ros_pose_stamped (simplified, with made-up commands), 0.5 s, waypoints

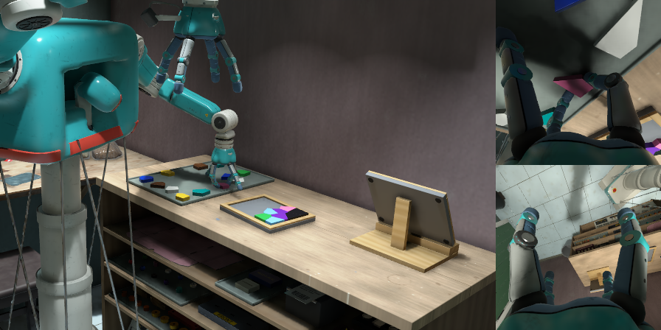R 522 -295 504, 0 0 -100, 0 100 0, 126, tips 0 -73 123, 72 0 123, 0 72 123, -72 0 123. L 217 564 22, 1 0 -100, 53 85 1, 26, tips 0 21 124, 93 0 111, 0 -19 124, -96 0 109. Base. Camera 985 -1274 676, -33 90 -28, 93 36 5
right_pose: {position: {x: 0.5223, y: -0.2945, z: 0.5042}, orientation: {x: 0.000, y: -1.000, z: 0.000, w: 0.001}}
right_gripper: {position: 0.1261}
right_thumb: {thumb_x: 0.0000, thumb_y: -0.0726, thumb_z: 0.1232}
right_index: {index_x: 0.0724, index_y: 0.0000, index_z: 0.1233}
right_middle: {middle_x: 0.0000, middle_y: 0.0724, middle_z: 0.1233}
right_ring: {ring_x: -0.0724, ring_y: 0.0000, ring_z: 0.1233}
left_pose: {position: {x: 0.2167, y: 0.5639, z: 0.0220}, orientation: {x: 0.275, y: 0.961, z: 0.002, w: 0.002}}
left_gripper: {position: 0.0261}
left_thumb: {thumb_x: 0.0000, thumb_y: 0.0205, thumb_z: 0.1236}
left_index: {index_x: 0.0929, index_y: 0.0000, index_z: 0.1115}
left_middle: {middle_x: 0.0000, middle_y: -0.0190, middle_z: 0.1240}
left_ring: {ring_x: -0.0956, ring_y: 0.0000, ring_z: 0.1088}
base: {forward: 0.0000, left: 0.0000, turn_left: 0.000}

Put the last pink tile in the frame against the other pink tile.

right_pose: {position: {x: 0.5223, y: -0.2945, z: 0.5043}, orientation: {x: 0.000, y: -1.000, z: 0.000, w: 0.001}}
left_pose: {position: {x: 0.2401, y: 0.5541, z: 0.0541}, orientation: {x: 0.452, y: 0.892, z: 0.006, w: 0.004}}
left_gripper: {position: 0.0103}
left_thumb: {thumb_x: 0.0000, thumb_y: 0.0148, thumb_z: 0.1212}
left_index: {index_x: 0.0891, index_y: 0.0000, index_z: 0.1140}
left_middle: {middle_x: 0.0000, middle_y: -0.0104, middle_z: 0.1201}
left_ring: {ring_x: -0.0866, ring_y: 0.0000, ring_z: 0.1163}
base: {forward: 0.0000, left: 0.0001, turn_left: 0.000}
